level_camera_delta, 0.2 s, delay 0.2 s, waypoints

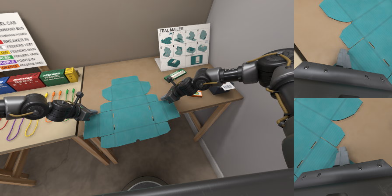R 102 597 493, -51 81 30, 51 0 86, 0. L -304 597 388, 33 81 49, 82 1 -57, 0. Base. Camera 613, 0 77 64, 100 0 0

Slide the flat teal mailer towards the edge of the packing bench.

R490480490500500500501 L495480505499500500500 B500500500
